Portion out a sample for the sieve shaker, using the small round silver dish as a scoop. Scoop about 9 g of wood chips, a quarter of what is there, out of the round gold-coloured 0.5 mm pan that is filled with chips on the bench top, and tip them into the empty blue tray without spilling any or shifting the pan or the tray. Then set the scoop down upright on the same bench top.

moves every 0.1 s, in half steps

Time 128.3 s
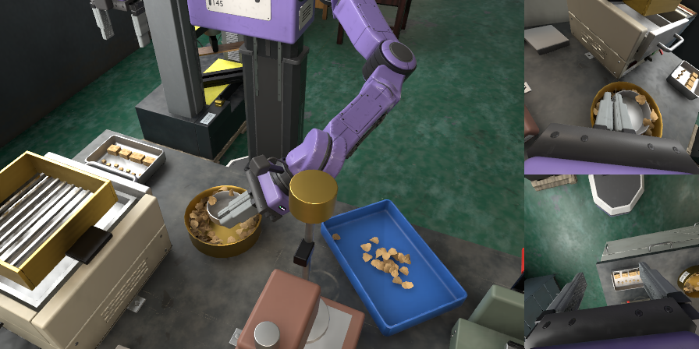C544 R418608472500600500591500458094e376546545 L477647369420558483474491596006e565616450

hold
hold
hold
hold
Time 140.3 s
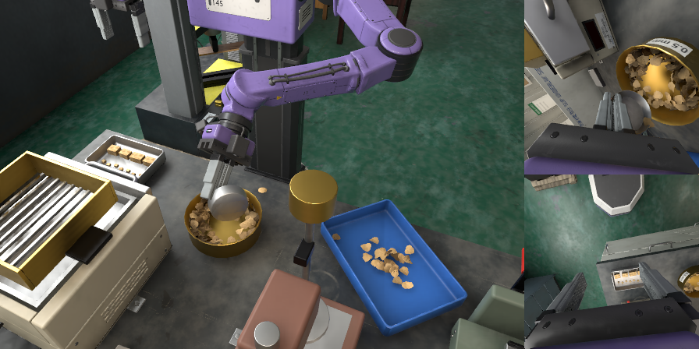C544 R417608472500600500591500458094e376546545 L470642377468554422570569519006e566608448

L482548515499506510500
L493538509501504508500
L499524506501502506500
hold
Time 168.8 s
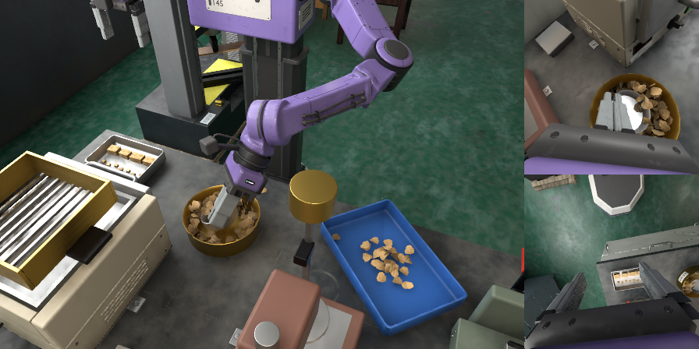C544 R418608472500600500591500458094e376546545 L473651371447577464473525593005e563613448

L527482492541502557500e524510513
L524480496536500553500e524504511
L518482499529498546500e519500505
L510484501521498535504e513500504
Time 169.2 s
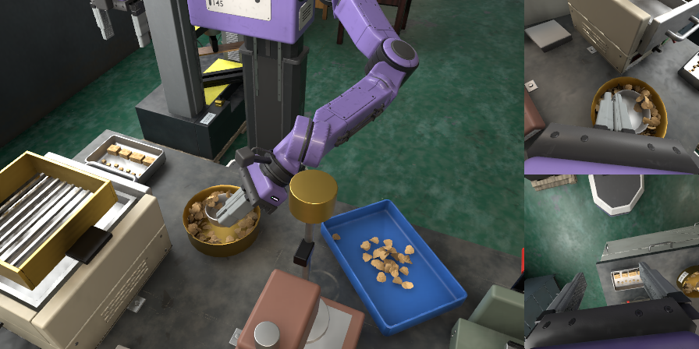C544 R418608472500600500591500458094e376546545 L477648370428566478470499595005e566614450

Le509498503
L502494500
hold
hold
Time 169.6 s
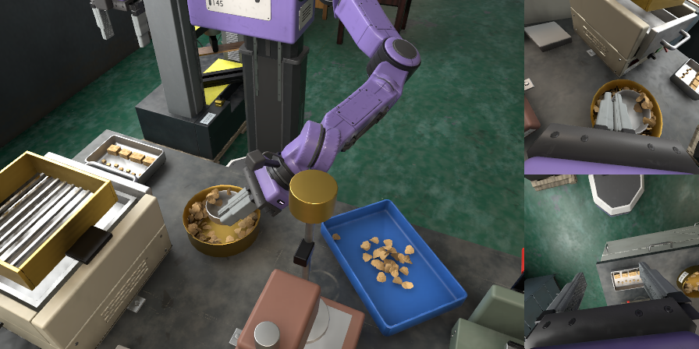C544 R418608472500600500591500458094e376546545 L477647370424562480470494595005e567614450

hold
hold
hold
L508500499502500500500
L520498497
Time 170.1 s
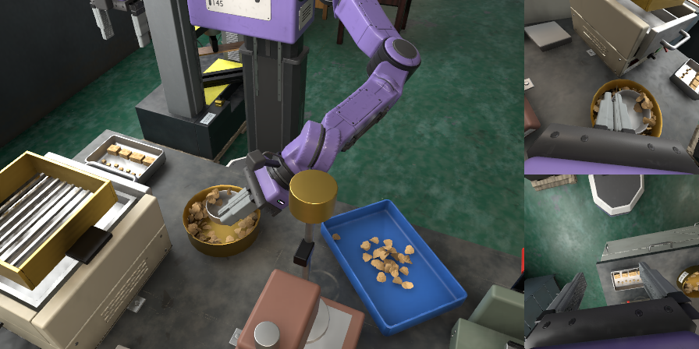C544 R418608472500600500591500458094e376546545 L477647370424562480470494595005e567614450

L544496494502496500500
L565492488500492500500e540482512
L590492481500488500500e551476517
L608490476500486498500e556474522
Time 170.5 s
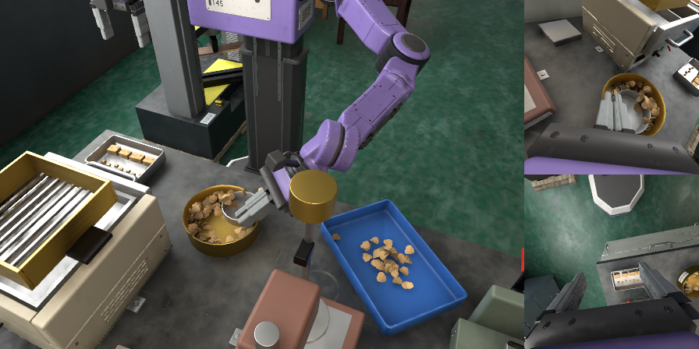C544 R418608472500600500591500458094e376546545 L488646368425562477466493594005e572612452

L627492471497486494500
L639492467495488491500
L648494464494488487500
L654496461494490485500
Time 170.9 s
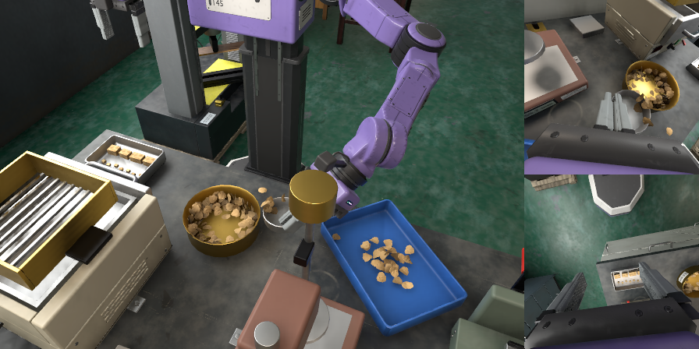C544 R418608472500600500591500458094e376546545 L509645363430565471459497591005e581608455

L658496460493490483500
L662496460493490483500
L662496460493490483500
L660496460491490481500
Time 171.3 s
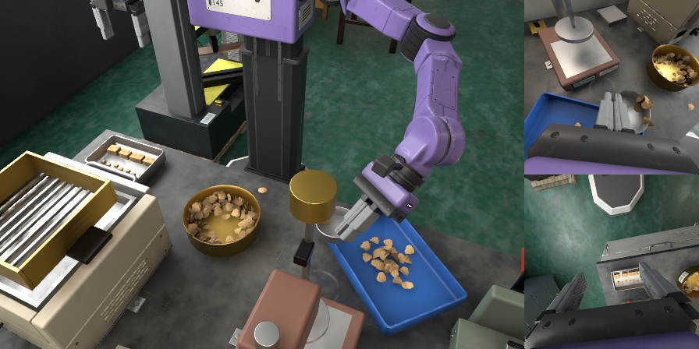C544 R418608472500600500591500458094e376546545 L533645356437569465455504589005e585604458

L652496461491492477500
L638494463490492471500
L609490472484496460500
L580486478480500446500
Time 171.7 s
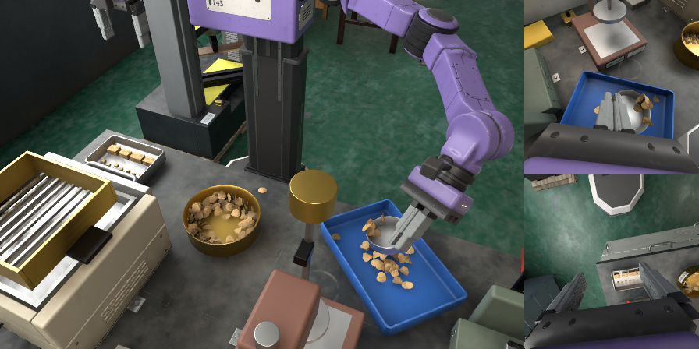C544 R418608472500600500591500458094e376546545 L553644351447575459453515587005e586601458

L547482487474504433500e523480519
L519480493468508422500e525482521
L500482500465510414500e523488519
L490484501463512413500
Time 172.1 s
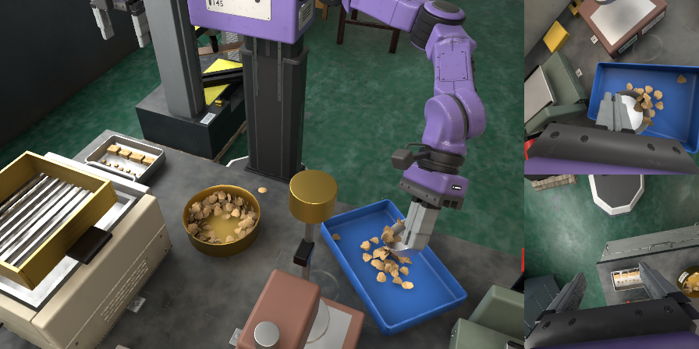C544 R418608472500600500591500458094e376546545 L558641350481582446471547583005e590598460

L486490502460512411500
L482496503459512413500
L481502505459512413500
L477504507459514415500
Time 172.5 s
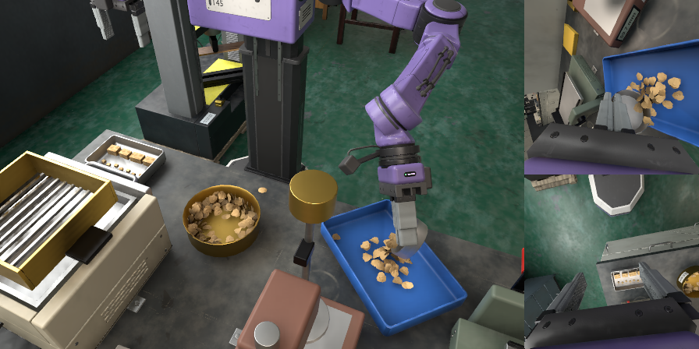C544 R418608472500600500591500458094e376546545 L556641350510573432499569573005e591598461

L471504510461514415500
L470502513465514416500
L468498513471512415500e470526478
L470494513477508416500
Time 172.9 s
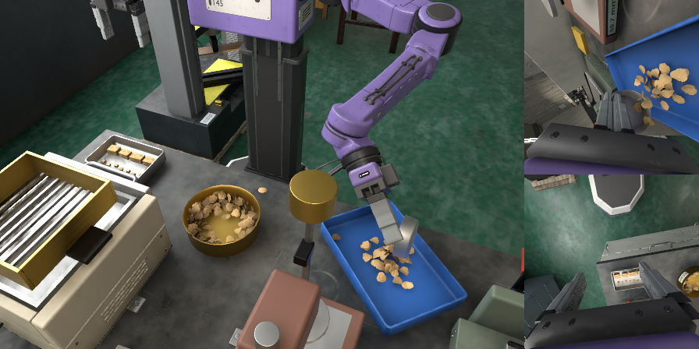C544 R418608472500600500591500458094e376546545 L551642352533545417542572556005e589600459

L473490510486498417500
L479482507494488420500
L482474503502478421500
L488468502507470424500
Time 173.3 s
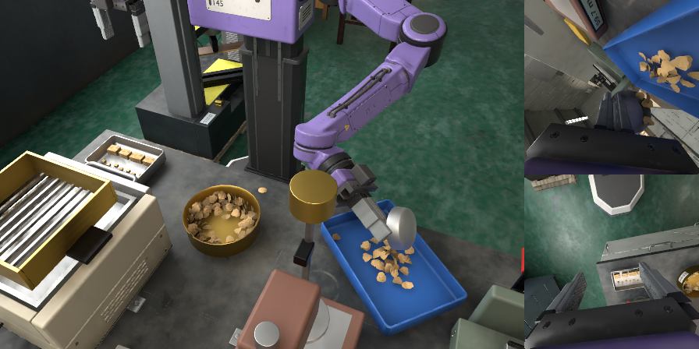C544 R418608472500600500591500458094e376546545 L548639353553524418565550557005e580603454

L490468501510466430500
L494468503507466438500
L498474502505472453500
L500480502503478465500
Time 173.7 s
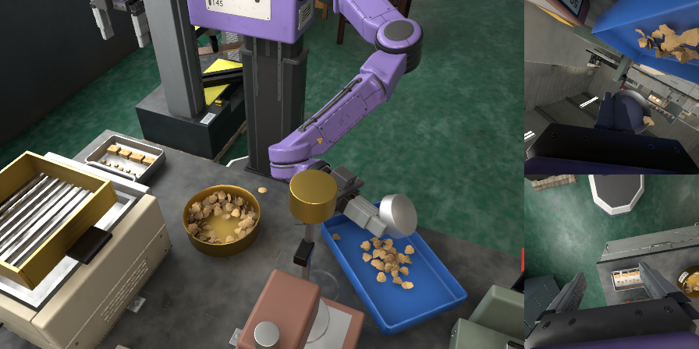C544 R417608472500600500591500458094e376546545 L547635354570506429567526569005e567602447

hold
L500494500
hold
hold
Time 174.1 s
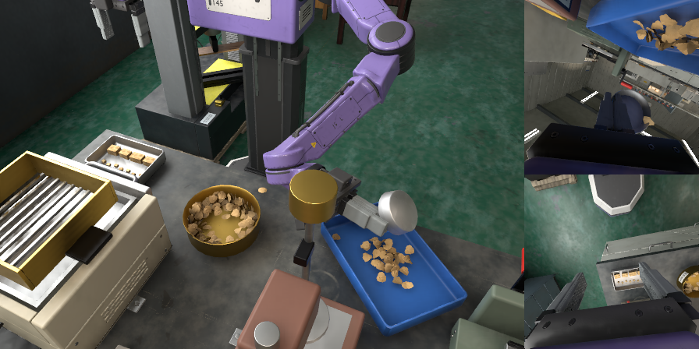C544 R418608472500600500591500458094e376546545 L547634354573502432566522572005e563602445

hold
hold
hold
L498496502497502509500
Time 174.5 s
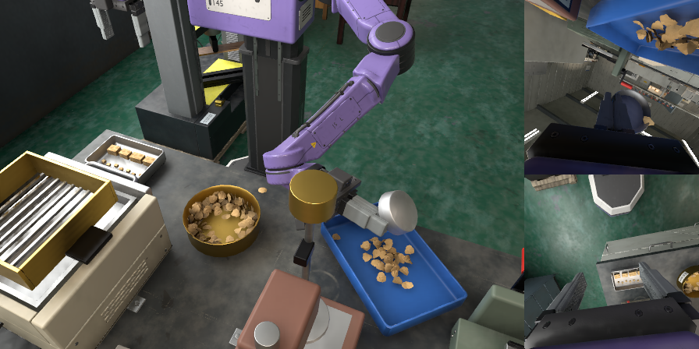C544 R418608472500600500591500458094e376546545 L547634354573502432566522572005e563602445

L499494504495504519500
L497490507494512539500
L497488507494522557500e578496533
L497484507497528575500
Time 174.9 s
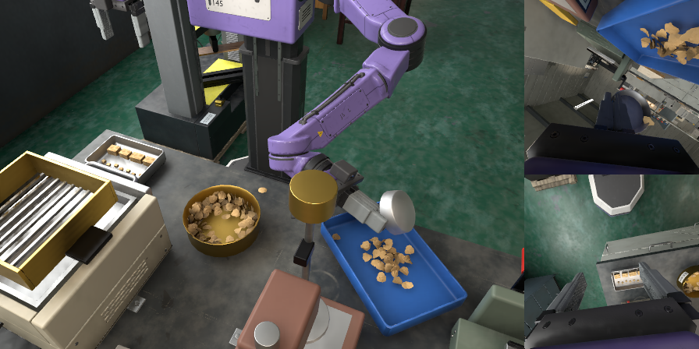C544 R417608472500600500591500458094e376546545 L547633354567516427564537567005e568601447

L499482506499530587500
L503480504508522594500
L502482502516514597500
L490488501530502593500
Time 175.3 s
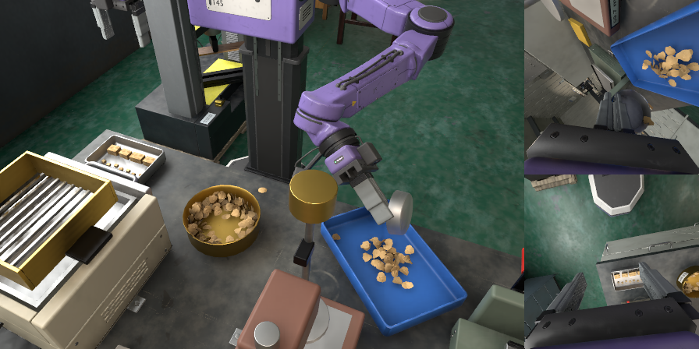C544 R418608472500600500591500458094e376546545 L547631355543546423547562563005e583599455

L474494504537492587500
L443498512538480579500
L412500523537470571500e453498467
L384504533532460566500e435506459
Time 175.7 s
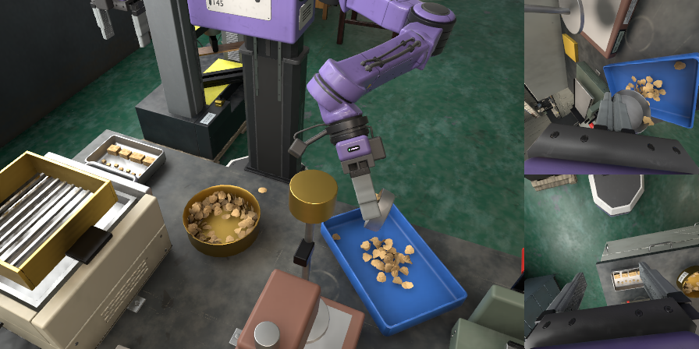C544 R418608472500600500591500458094e376546545 L539630357525575438512561578005e582597454

L366506540527454561500
L359510545523448559500
L355512548519448558500
L354514552513448559500
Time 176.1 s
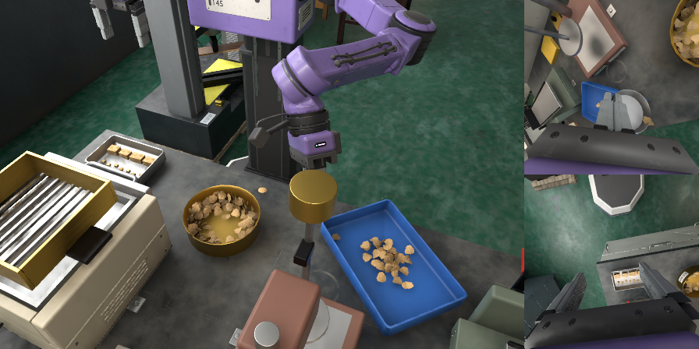C544 R418608472500600500591500458094e376546545 L517632364513588454472548583005e571598448

L352518554509448559500e445536484
L352520554503448560500
L351522557499448561500
L351522557493448562500
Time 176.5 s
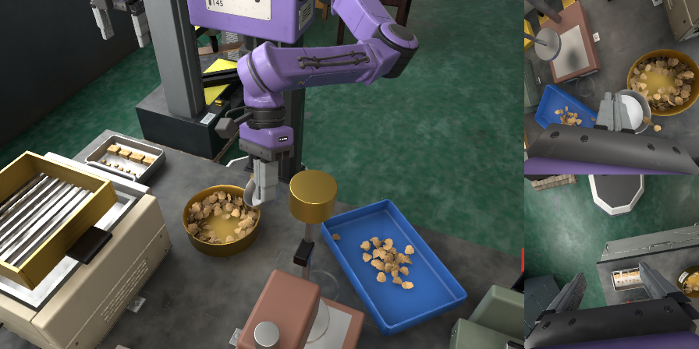C544 R418608472500600500591500458094e376546545 L494635372497590457437532571005e562604446

L349524559489448562500
L349526559485450561500e451574509
L349528559481450560500e441578513
L351532559478450554500e432578516
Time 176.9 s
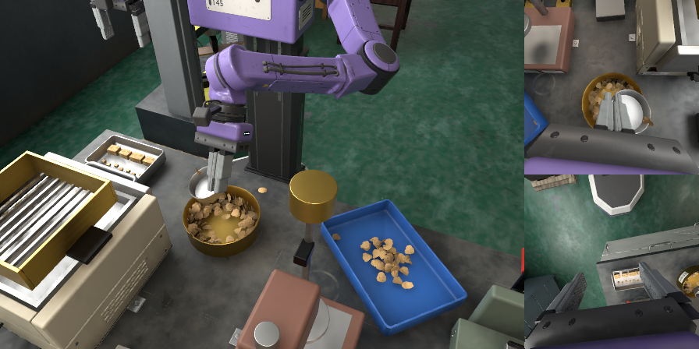C544 R418608472500600500591500458094e376546545 L474639380483584449416515552005e555614446

L355534556475452550500e422574520
L368544552474456542500
L383550546475462536500
L407560540478468528500
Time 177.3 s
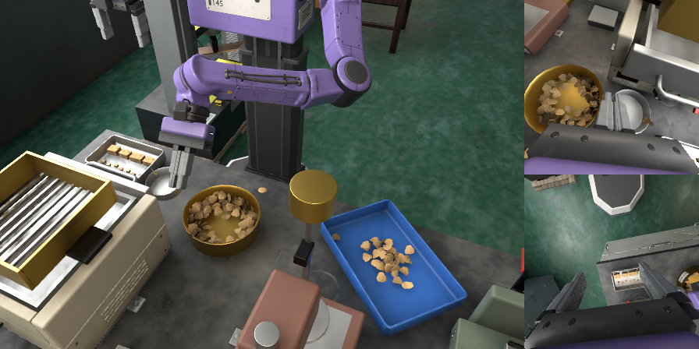C544 R417608472500600500591500458094e376546545 L451646389479570432404497527005e543624449

L424564532483474521500
L445564524488482514500
L462562516491488509500
L477554509
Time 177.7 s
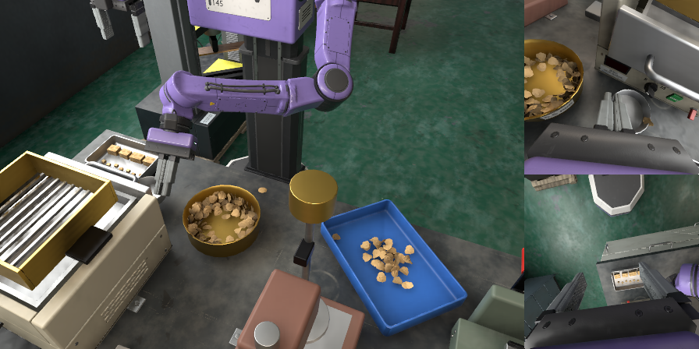C544 R417608472500600500591500458094e376546545 L442656393481564426402490517005e534630453

L491548505496496503500e489526518
L496536503
L500526502
hold
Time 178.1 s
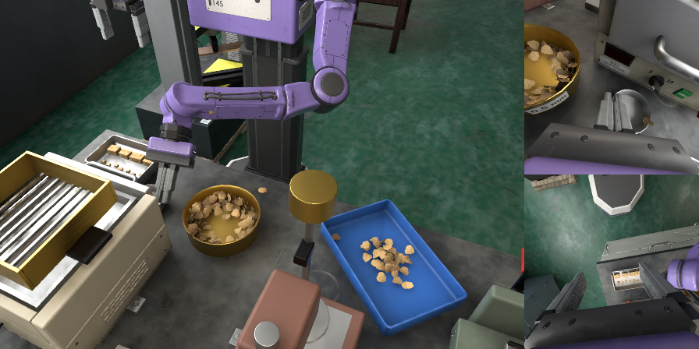C544 R418608472500600500591500458094e376546545 L441661393481563425402490516005e533634456

hold
hold
hold
L500506500502500500521
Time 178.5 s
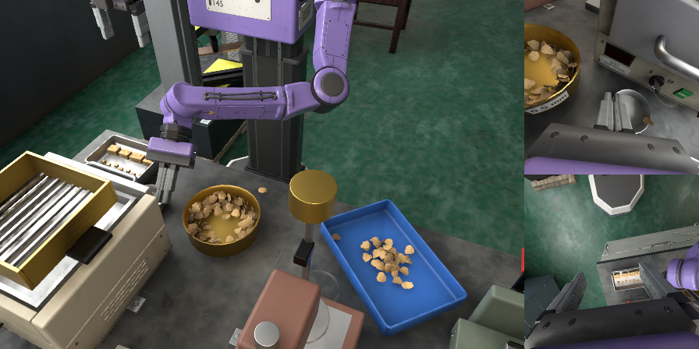C544 R418608472500600500591500458094e376546545 L442661393481563424402490516005e533634456

hold
hold
hold
L500494500
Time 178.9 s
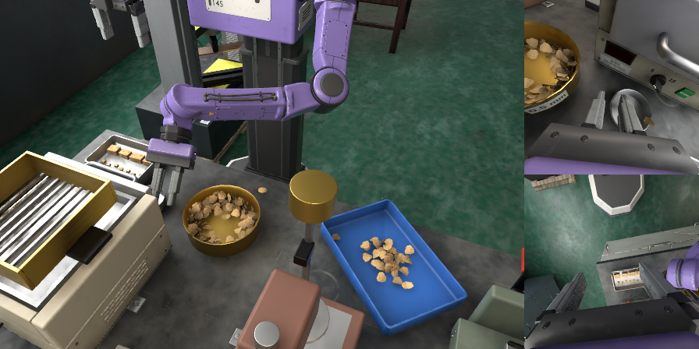C544 R417608472500600500591500458094e376546545 L441662393481563425402490516026e533634456

L500488500
L500478500
L500464502
L503448508502500500500
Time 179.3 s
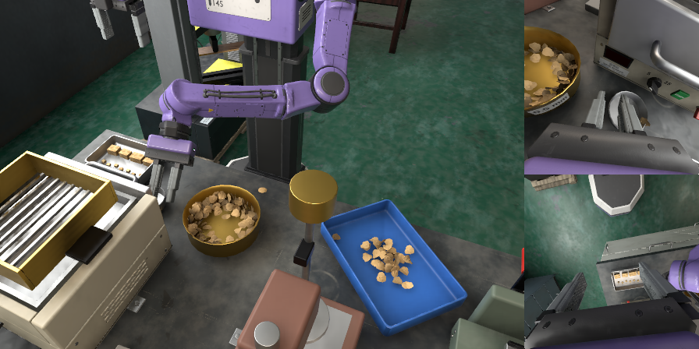C544 R418608472500600500591500458094e376546545 L441660393481563425402490516026e533633455

L505434521504502497500
L512426537509504495500
L520424552513506494500e517464477
L540434555525508490504e531462477
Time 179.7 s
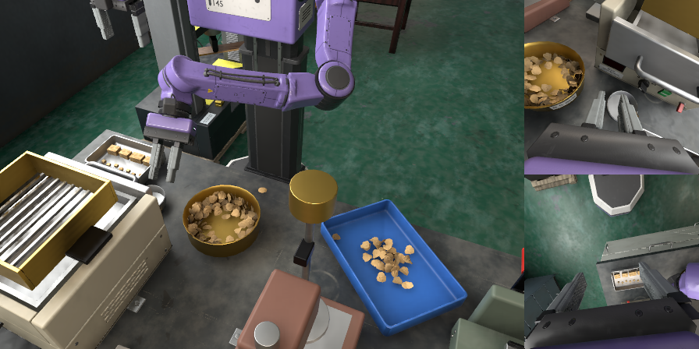C544 R417608472500600500591500458094e376546545 L443648399481567428402491518026e535628452

L566452549538512484500e547462477
L594472537549518479504e566460478
L619492523557520475500e581464484
L635506512561522475503
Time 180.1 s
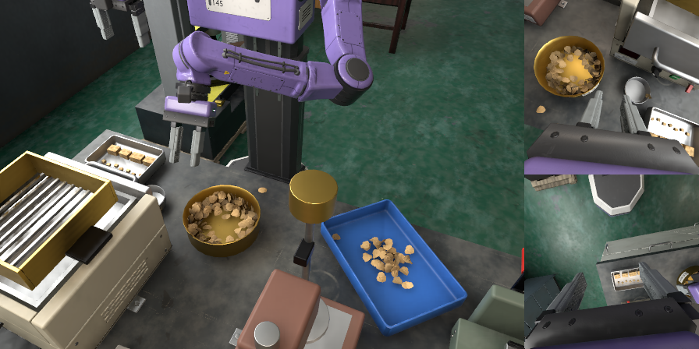C544 R417608472500600500591500458094e376546545 L455643404483581445403496523034e543623449

L640514505561522475500
L640520503561522477503
L634524502557520477500
L626528504552518480500
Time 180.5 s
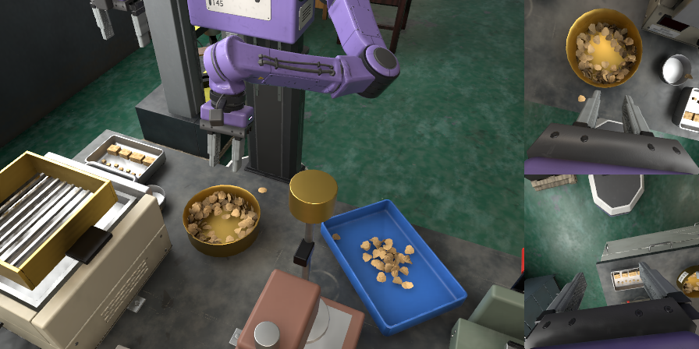C544 R418608472500600500591500458094e376546545 L478646405491597478406500535040e556617448

L616528503546516481500
L597526502538512484500
L573520501529510488500
L547512501519506493503
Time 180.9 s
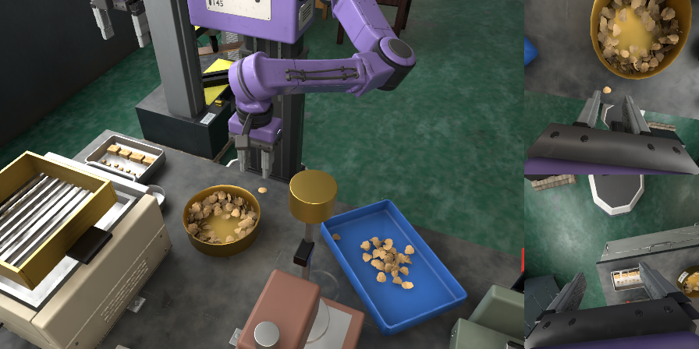C544 R418608472500600500591500458094e376546545 L493650405499600497409500541041e564613448

L524506500512504496500
hold
hold
hold
hold
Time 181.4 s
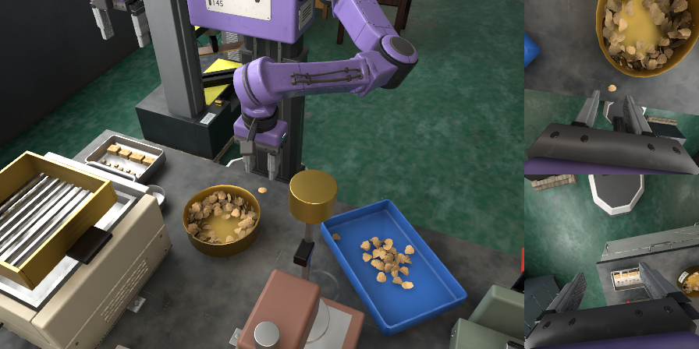C544 R418608472500600500591500458094e376546545 L495651405500600501409499542043e565612448

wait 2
L500508500
L500518502500500498497
L499534504e497526509
L499548504498500498500e499530510
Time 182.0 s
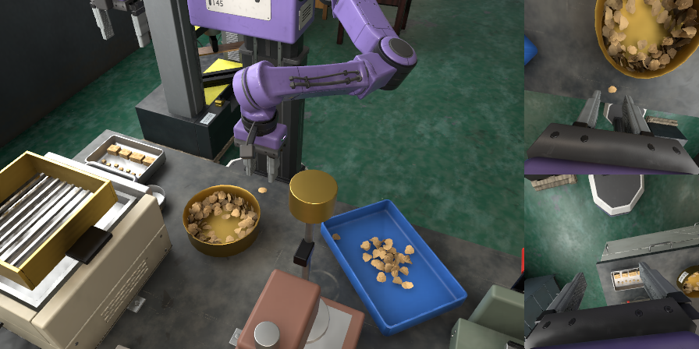C544 R418608472500600500591500458094e376546545 L495654405500600501409500542040e565613449

L499556504e500534512
L500556502
L500548502
L500542502
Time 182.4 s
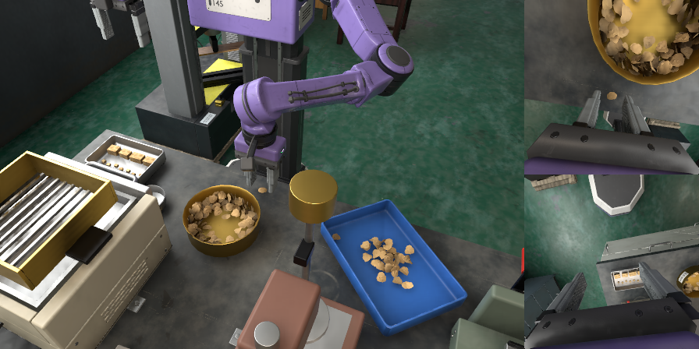C544 R418608472500600500591500458094e376546545 L495662405501600500409501542040e565618450

L500532502500500500497
L500522500
L500512500
hold
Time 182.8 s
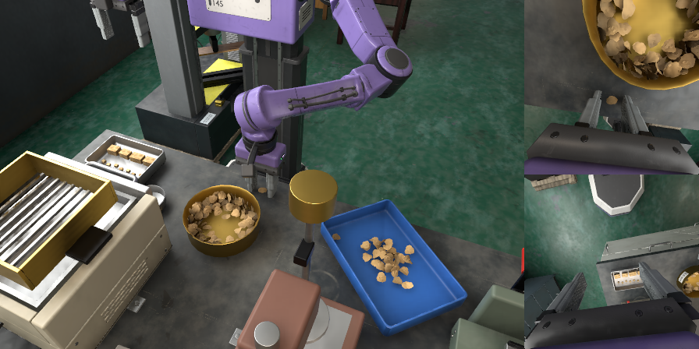C544 R418608472500600500591500458094e376546545 L495666405501600500409501542037e564619451

hold
L500500500500500500497
hold
L500500500500500500497
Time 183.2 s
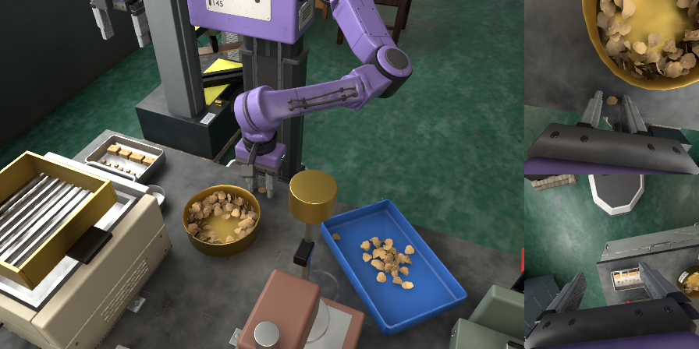C544 R418608472500600500591500458094e376546545 L495666405501600500409501542031e564620451

hold
L500500500500500500497
hold
L500500500500500500497
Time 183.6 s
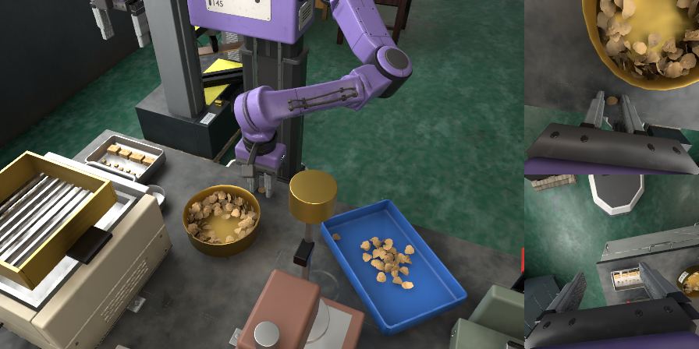C544 R418608472500600500591500458094e376546545 L495666405501600500409501542028e564620451

hold
L500500500500500500497
hold
L500500500500500500497
